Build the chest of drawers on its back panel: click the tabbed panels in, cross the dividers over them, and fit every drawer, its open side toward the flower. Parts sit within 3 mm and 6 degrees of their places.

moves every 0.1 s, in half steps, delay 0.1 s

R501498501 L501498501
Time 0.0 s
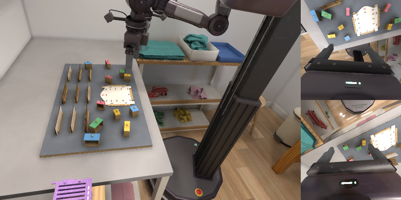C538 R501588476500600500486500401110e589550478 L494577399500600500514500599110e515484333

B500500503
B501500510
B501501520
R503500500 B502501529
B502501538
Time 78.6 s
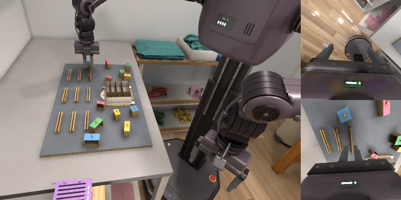C538 R437620457501600501597499523018e486513497 L560612317500600500426500567110e626519296

R503540500
R503534500
R503522500499502501482
R503510500
R503502500
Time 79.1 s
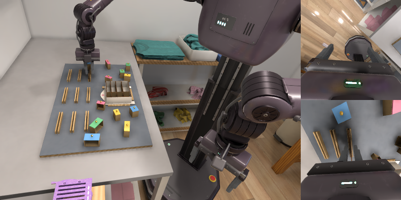C538 R437628456500600500597500522018e483513494 L559612317500600500426500567110e626519296

hold
hold
R503498500
hold
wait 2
R504474501
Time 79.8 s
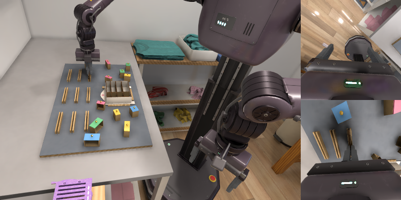C538 R437628456500600500597500522002e483513494 L560612317500600500426500567110e626519296

R504448501
R503430500
R504424498500498500500
R512448495500488500500
R525480487500476500500
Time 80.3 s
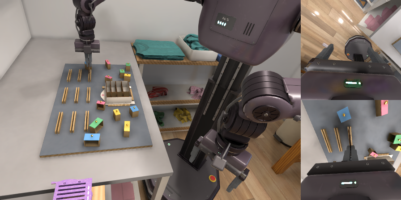C538 R437615456500600500597500523002e488512499 L560612317500600500426500567110e626519296

R544496475501454499500
R563498462500434500500
R581498454500418500500e510502506
R593498449500406500500e507506504
R593498446500402500500
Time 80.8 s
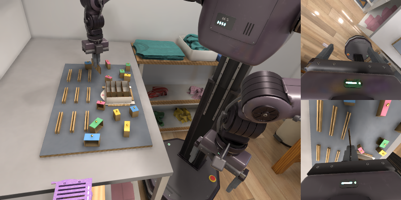C538 R453612447500600500567500575002e491513502 L560612317500600500426500567110e626519296

R592498448499402499500
R586502451499410499500
R575504457499422499500
R555508468500444500500
R536514481500464500500
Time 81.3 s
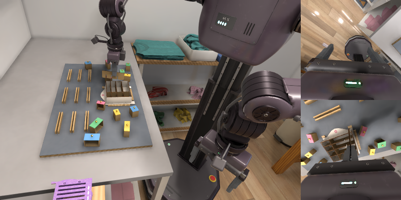C538 R475613434500600500494500600002e488512500 L560612317500600500426500567110e626519296

R519516490499482499500
R507512498
R501506501
hold
hold
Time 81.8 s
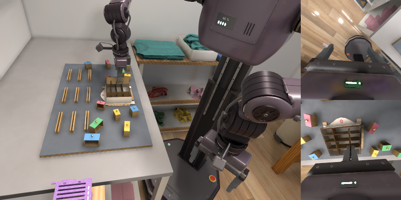C538 R479616431501600500477501597002e486512497 L560612317500600500426500567110e626519296

R503498500501500501500
hold
hold
hold
R501500501
R501504501
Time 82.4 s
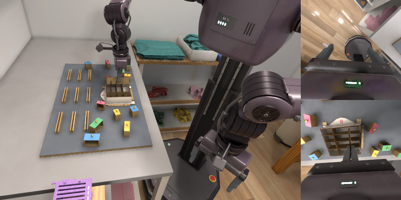C538 R479617431500600500477500597002e485513496 L560612317500600500426500567110e626519296

R501516501
R501524501
R501516499
hold
hold
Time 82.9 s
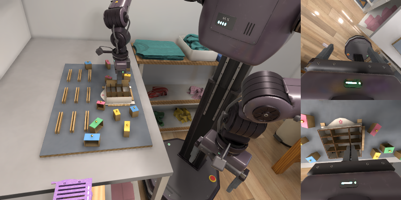C538 R479620431500600500477500597002e484513495 L560612317500600500426500567110e626519296

R503504500
R503510500
R501518501
R503524503
R503528503
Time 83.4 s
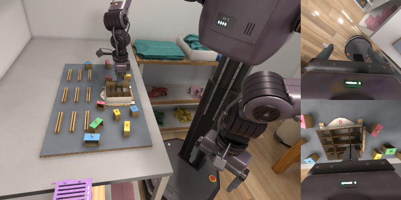C538 R479623431500600500477500597002e483513494 L560612317500600500426500567110e626519296

R501530501
R501522501
R503514500
hold
hold
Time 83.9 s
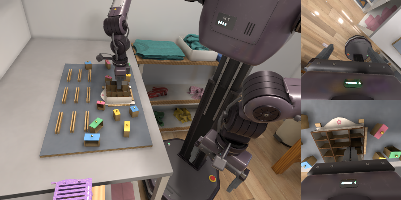C538 R479628431500600500477500597002e481514491 L560612317500600500426500567110e626519296

hold
R503504503499498499511
R503502503
R503502503500500500500
hold
hold
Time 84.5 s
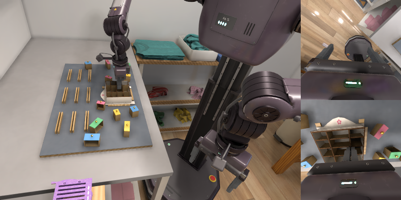C538 R479628431500600500476500597003e482514492 L560612317500600500426500567110e626519296

R503498500
hold
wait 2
R500476500
R501452499500502500500
R509446490500510500500
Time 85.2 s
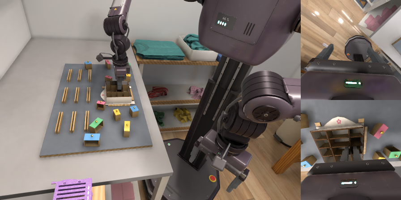C538 R479625431500600500477500597013e483513494 L559612317500600500426500567110e626519296

R518450476500524500511
R530470454500546500500
R540490431500566500500e449502428
R548500419501578501500
R550500413501584501500
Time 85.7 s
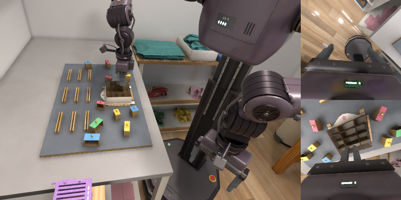C538 R486616419500600500518500598018e475513481 L560612317500600500426500567110e626519296

R556502413500588500500
R554502412500590500500
R549504423499578499500e481518395
R538504442499560499500e490510421
R522502466500536500500
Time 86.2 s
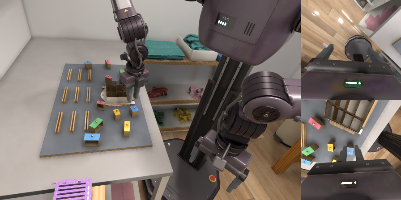C538 R498617397500600500578500562024e468517457 L560612317500600500426500567110e626519296

R509500487500516500500
hold
hold
hold
R501500501
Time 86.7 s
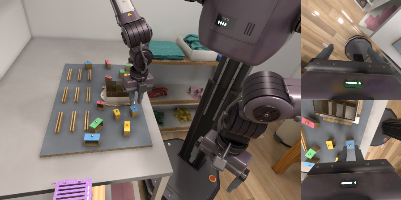C538 R501618393500600500588500548024e467518450 L560612317500600500426500567110e626519296

hold
hold
hold
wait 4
R499510501499502501500
R497522503
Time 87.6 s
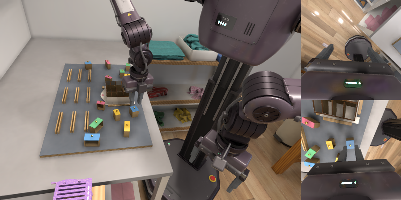C538 R501618392500600500588500548024e467518450 L560612317500600500426500567110e626519296

R500526503500502500500
R501522501500502500476
R501514501
hold
R501500501
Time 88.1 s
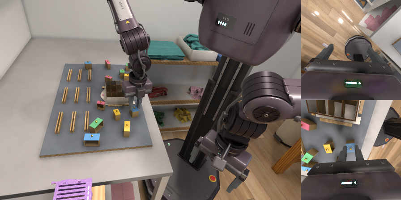C538 R501624393500600500589500546024e467521450 L560612317500600500426500567110e626519296

hold
hold
hold
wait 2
R501476501
R501450501
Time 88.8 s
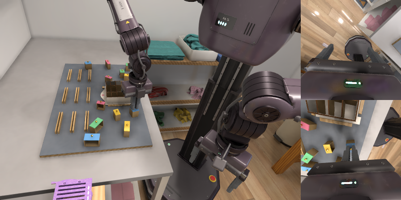C538 R501622393500600500589500546006e467520450 L560612317500600500426500567110e626519296

R501430501
R501424501500498500500
R500450506501488499500
R499482507503476500500
R495496512500456500500e502486504
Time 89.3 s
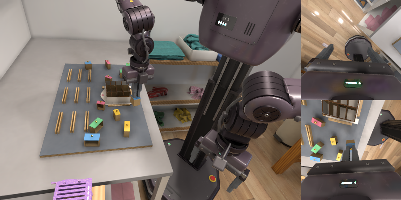C538 R501608393500600500584500555006e467515454 L560612317500600500426500567110e626519296

R493498520500434500500e502486515
R492498525499416501500
R490500529499406501500
R490500529500402500500
R490500526500400500500
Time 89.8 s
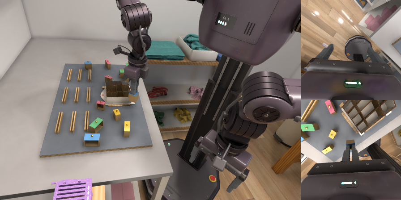C538 R498608400500600500519500598006e468512462 L560612317500600500426500567110e626519296

R490498526500400500500e505488528
R490498526500402500500
R490498526500402500500
R490500529500400500500
R490500529500400500500
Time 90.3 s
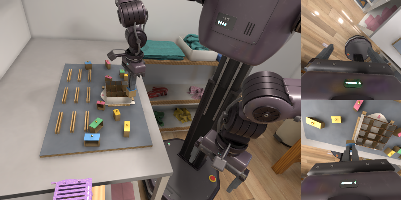C538 R494608407500600500431501572006e471511471 L560612317500600500426500567110e626519296

R490500529500400500500
R490498526500402500500
R492500525500408500500
R493506520500424500500e505498518
R494512516500444500500e503496508
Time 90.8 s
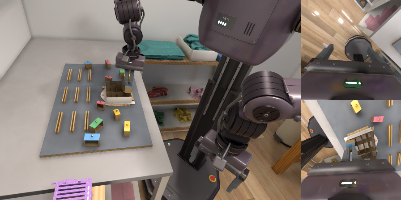C538 R492609414501600500400501493006e474511480 L560612317500600500426500567110e626519296

R498512509499468501500
R502512504499486501500
R503508503
R501504501
R501500501500500500500
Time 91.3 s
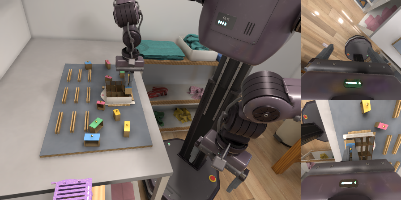C538 R491612415500600500403500478006e475511480 L560612317500600500426500567110e626519296

hold
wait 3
R501502499
R500504500
R500504500
R501506501
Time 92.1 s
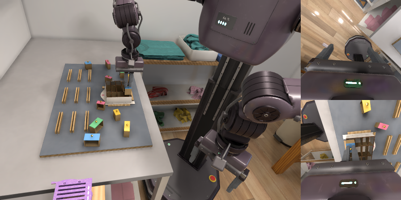C538 R491612415500600500403500478006e474512480 L560612317500600500426500567110e626519296

R501518501
R503526500
R504518501
hold
R501500501
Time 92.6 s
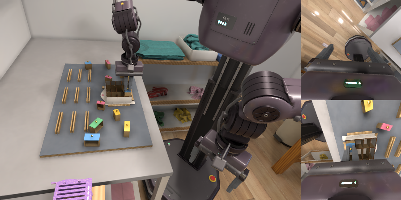C538 R491617415500600500403500478006e474513478 L560612317500600500426500567110e626519296

R501498501
R501500501
R503514500
R503528500
R501530501
R501526501500500500510
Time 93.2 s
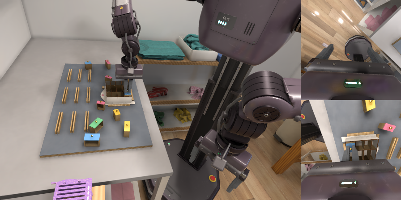C538 R491621415500600500403500478006e473514477 L560612317500600500426500567110e626519296

R501514501500500500507
hold
R501502501
hold
hold
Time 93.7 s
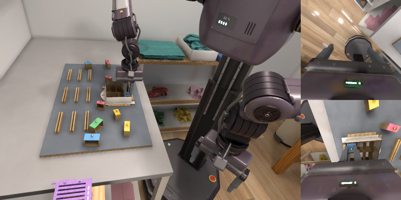C538 R491623415501600500403501478013e472515476 L560612317500600500426500567110e626519296

hold
hold
hold
R500488500
R499474499
R498466487
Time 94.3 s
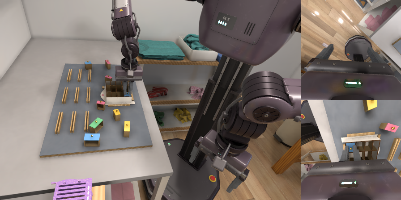C538 R491622415501600500403501478013e473514476 L560612317500600500426500567110e626519296

R493466472500500500511
R482478442500502500500e478486435
R472492414501504501500e469492406
R462498392501506501500e473498388
R460500379500506500500e484500379
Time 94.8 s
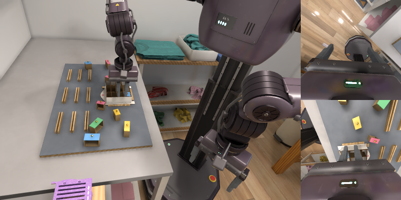C538 R484617396500600501402501481024e467512458 L560612317500600500426500567110e626519296

R457498374499506501500e493498381
R460498376499506501500
R460500379499506501500
R462502383
R466504403500504500500
